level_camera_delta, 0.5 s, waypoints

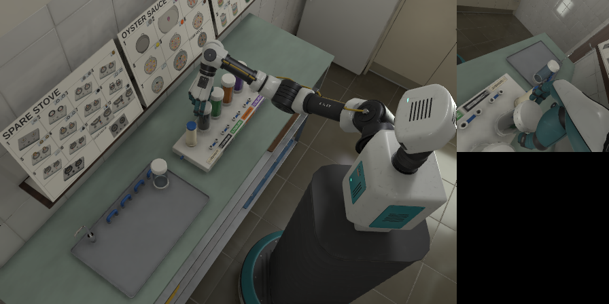R 4 1296 969, -1 100 0, -36 0 -93, 63, tips 15 8 124, 24 86 125, 6 86 126, -10 40 66, -22 39 60. Base. Camera 1485, 6 86 51, 100 -8 0

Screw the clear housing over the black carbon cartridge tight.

R500499500500483499501t500500500i500500500m500501500r500500500l500500500 B500500501
